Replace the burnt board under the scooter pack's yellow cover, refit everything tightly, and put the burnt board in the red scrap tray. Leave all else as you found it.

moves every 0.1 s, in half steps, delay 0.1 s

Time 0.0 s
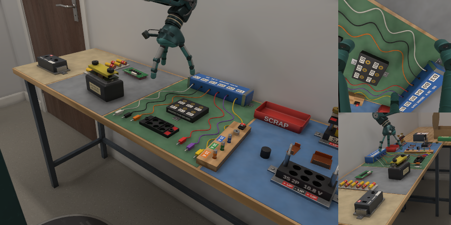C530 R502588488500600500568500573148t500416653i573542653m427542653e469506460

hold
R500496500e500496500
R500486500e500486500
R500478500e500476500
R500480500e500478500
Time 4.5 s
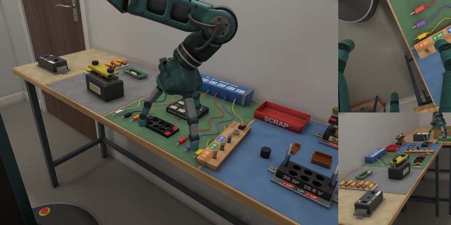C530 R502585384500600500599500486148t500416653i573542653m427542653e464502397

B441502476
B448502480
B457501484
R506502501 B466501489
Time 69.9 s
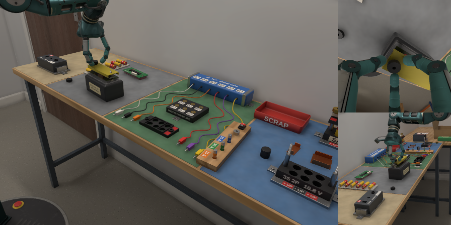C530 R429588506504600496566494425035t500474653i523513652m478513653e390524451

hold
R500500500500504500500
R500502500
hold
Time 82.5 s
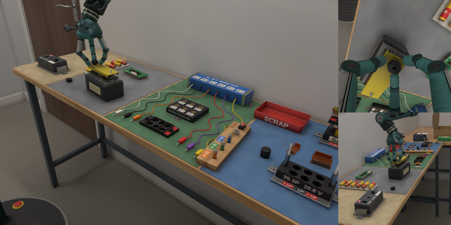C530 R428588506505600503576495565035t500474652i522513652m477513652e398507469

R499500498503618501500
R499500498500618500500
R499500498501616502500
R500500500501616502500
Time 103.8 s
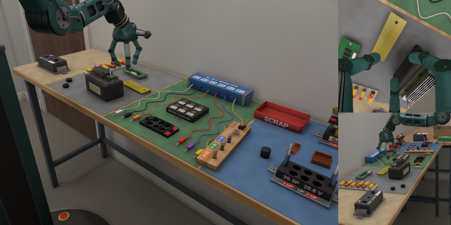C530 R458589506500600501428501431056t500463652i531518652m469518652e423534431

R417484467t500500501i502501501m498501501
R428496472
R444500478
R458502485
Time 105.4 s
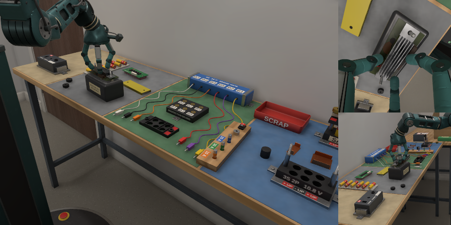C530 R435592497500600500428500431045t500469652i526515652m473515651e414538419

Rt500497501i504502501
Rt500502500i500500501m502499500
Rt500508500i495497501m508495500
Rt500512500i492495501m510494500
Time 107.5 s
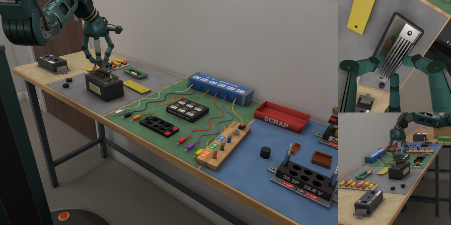C530 R435584497500600500428500431035t500472653i521512652m479512652e414538420

Ri498496498m502495498
R503498501i498496498m502495498
R524500510i498496499m501495499
R547502524i499496499m501495499
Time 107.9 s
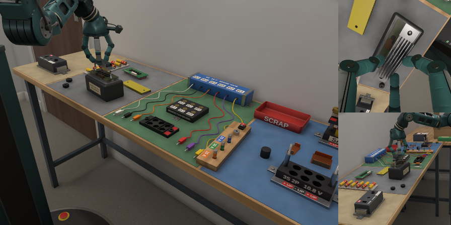C530 R435584497500600500428500431034t500471653i521512651m479512652e415538420

R571508534502500499500i499496499m501495499
R585516540501500497500i499495499m501495499
R588530542t500507497i499495499m501495499
R583544541502500496500i499495499m501495499
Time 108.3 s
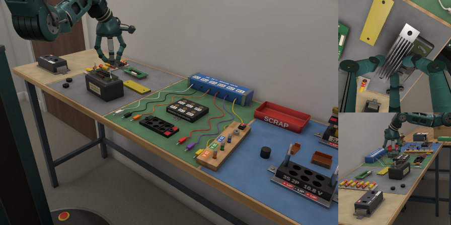C530 R448586503501600500428501431035t500472653i521512651m479512652e419536427

R569564531i499495499m501495499
R548576521i499495499m501495499
R527576511i499495499m501495499
R511566505502500496500i499495499m501495499
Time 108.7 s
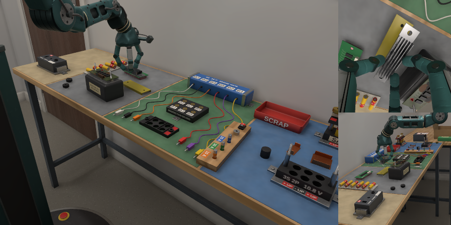C530 R463598510502600500428502431035t500472652i521512651m479512652e425532436

R500550500i499495499m501495499
R497536499i499495499m501495499
R499524498i499495499m501495499
R499518498t500506498i499496499m501497499
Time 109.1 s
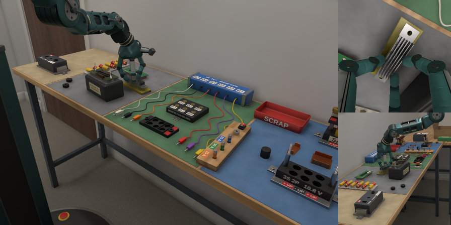C530 R464609511503600501428503431035t500472652i521512651m479512652e427530440

R500510500t500502500i500499500m500499500
Rt500499500i501500500m499500500
Rt500499500i501501500m499501500
Rt500498500i502501500m498501500
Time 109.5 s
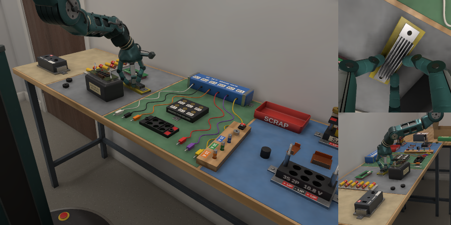C530 R464611511504600501428503431036t500470653i522512652m479512652e427530440

Rt500498500i503502500m497502500
Rt500495499i505503500m494503500
Rt500496499i505503500m494504500
Rt500499500i504503501
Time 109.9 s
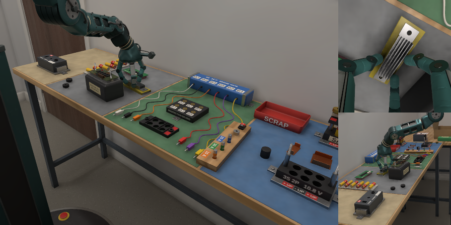C530 R464611511504600501428503431045t500466652i525515652m474515652e427530440

hold
hold
Ri501501500
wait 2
R500474500t500494500i505503500m495503500
R500448500500504500500t500489500i510506500m490506500
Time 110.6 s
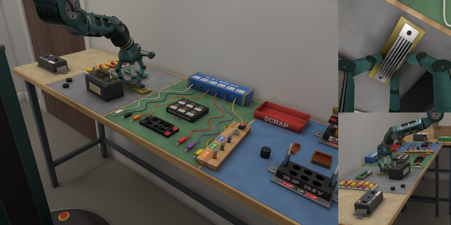C530 R464611511504600501428503431051t500466652i529517652m471517652e427530440

R499438498500516500500t500484500i514508500m486508500
R496442498499530503500t500484500i514508500m486508500
R493444497499538503500
R491446497498538501500t500495500
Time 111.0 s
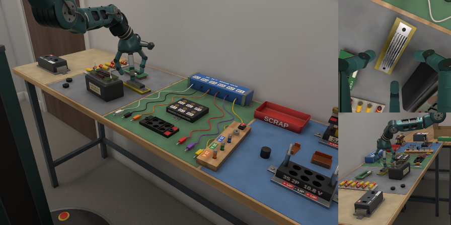C530 R464600510503600501421503439081t500450653i542524653m458524652e425531438

R484448494498538501500
R480450492498538501500
R472454487498538501500
R466460485498538501500
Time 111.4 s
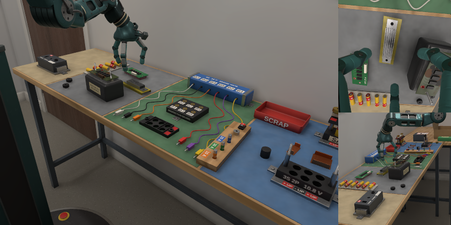C530 R461589509502600500407502462092t500446653i547527652m453527652e423531439

R459470482501538502500
R455478480501538502500
R454486478498538501500
R451492477498538501500
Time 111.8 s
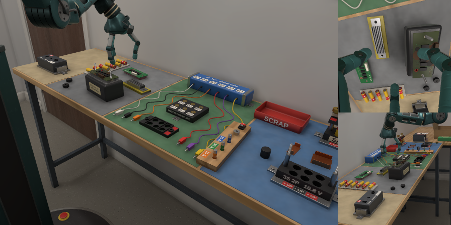C530 R453583505502600501401502489092t500446653i547527652m453527652e420531439

R451500477499538503500
R454506478499536503500
R464512483499530503500
R475518488498524501500
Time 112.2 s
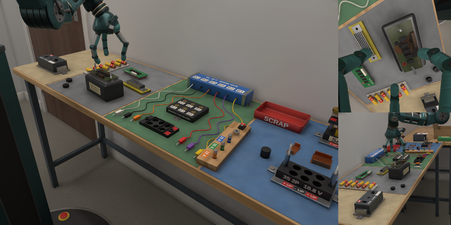C530 R443582501501600500401501516092t500446653i547527652m453527652e417532438

R488514493498514501500
hold
hold
hold
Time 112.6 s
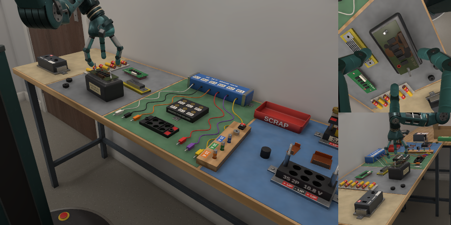C530 R440585499500600500404500527092t500446653i547527652m453527652e416532439

R499518503t500502500i499499500m501499500
R499538503501500502500t500504500i495497500m505497500
R499548503t500502500i499499500m501499500
R501546502
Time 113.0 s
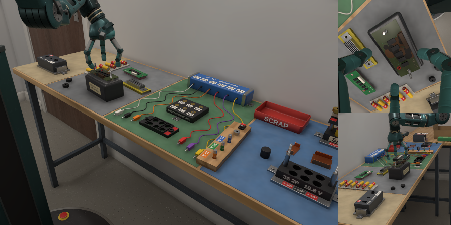C530 R439588500500600500404500527089t500447653i546526652m454526652e416532439

R500536500t500499500
R499528498
hold
R500504500
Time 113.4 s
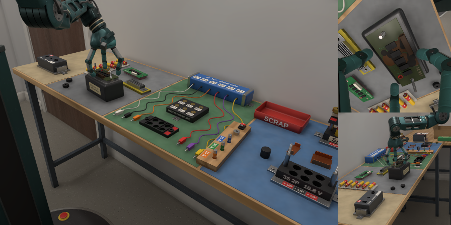C530 R440595500499600500404499527088t500448653i545526652m455526652e416531439

hold
Rt500506500i495497500m505497500
R500500500t500511500i490494500m510494500
Rt500504500i497498500m503499500
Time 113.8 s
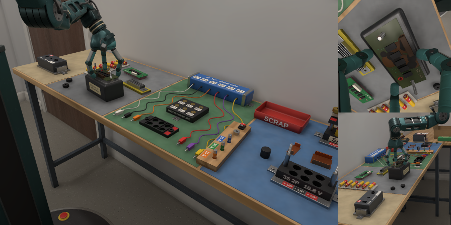C530 R440597500499600500404499527086t500449653i545526652m455526652e416531439

Rt500502499i495497499m504498499
Rt500500499i495497499m503498499
Rt500505499i492495499m506496499
hold
hold
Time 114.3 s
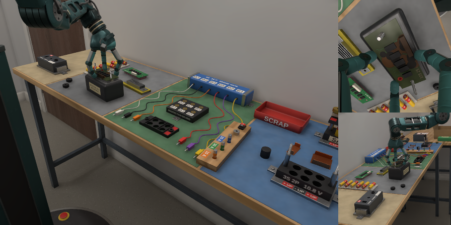C530 R439597500499600500404499527073t500456652i541524652m462522652e416531439

Rt500502500
Rt500501500
hold
R501496502
R501486502
R501474502m503499500
R501462502t500501500
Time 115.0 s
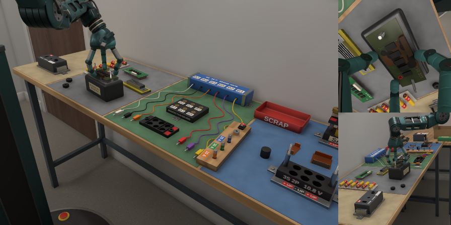C530 R439595500499600500404499527070t500458652i541524653m465520651e416531439

R501456502
R502454499t500504500i492496499m504498500
R502464499t500505500i495497500
R500480500t500501501i501501501m499501501
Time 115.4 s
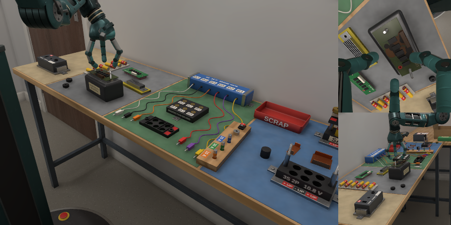C530 R440587500500600500404499527062t500459652i534520652m466519652e416532439

hold
R499500498
Rt500499500
hold
R500500500t500496500i503502500m497502500
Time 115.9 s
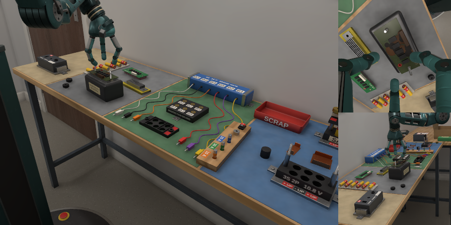C530 R440585500499600500404499527063t500460653i535520653m466520653e416532439

Rt500491500i508505500m492505500
Rt500488500i510506500m489506500
hold
hold
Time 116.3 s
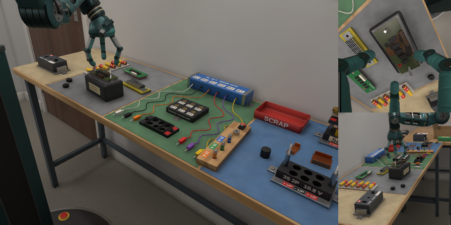C530 R439585500499600500404499527082t500450653i542524653m457525653e416532439

hold
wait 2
R499518498
R498538497
R498548497
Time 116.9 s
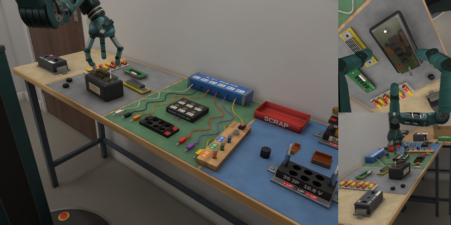C530 R439586500499600500404499527088t500448653i545526653m455526653e416532439

R497544499
R498536501
R500526500
R500514500
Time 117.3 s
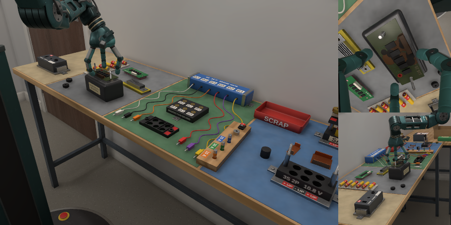C530 R439595499499600500404500527088t500448653i545526653m455526653e416532439

hold
hold
Rt500503500i498499500m502499500
Rt500508500i493496500m507496500
Rt500512500i490494500m510494500
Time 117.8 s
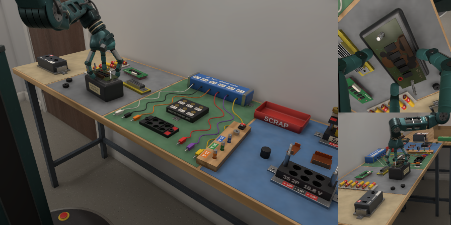C530 R439597499499600500404499527087t500448653i545526653m455526653e416532439

Rt500502500i497498500m503498500
Rt500502499i494497499m505497499
Rm505497499
Rt500505499i492495499m507496499
Rm508496499
hold
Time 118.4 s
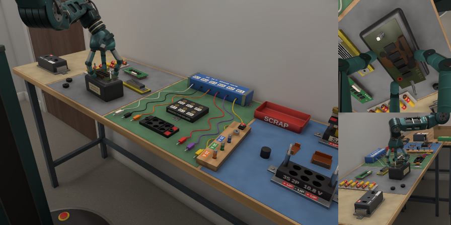C530 R439597500500600500404500527075t500456652i541524653m459523653e416532439

hold
R500494500t500502500
R500490500
R500482500m505498499
R502478499m503499500
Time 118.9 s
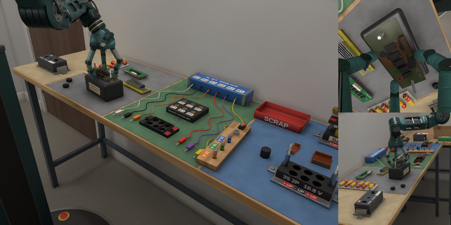C530 R439596500499600500404499527072t500457652i541524653m463522652e416532439

R500468500
R500460500
R500458500m504499499
R500464500499500498500m504499499
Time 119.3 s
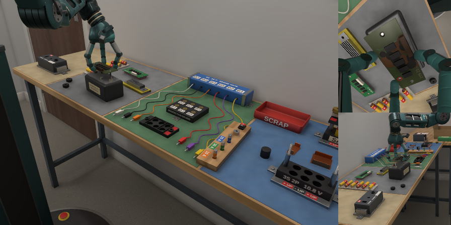C530 R439589500499600500404499527073t500457652i541524653m462522653e416532438

R500478500m504499499
Rm504500499
Rm504500500
Rm504500500
Ri492495499m504500500
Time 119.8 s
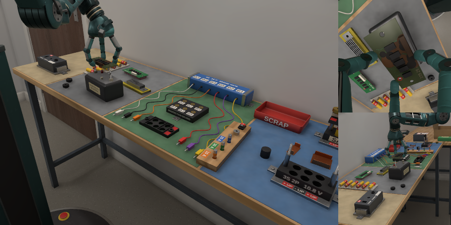C530 R439585500500600500404500527072t500457652i541524653m462522652e416532439

Rm504500499 B503500505
Rm504500499 B507500514
Rm504500499 B513500525
Ri492495499m504500500 B518501536
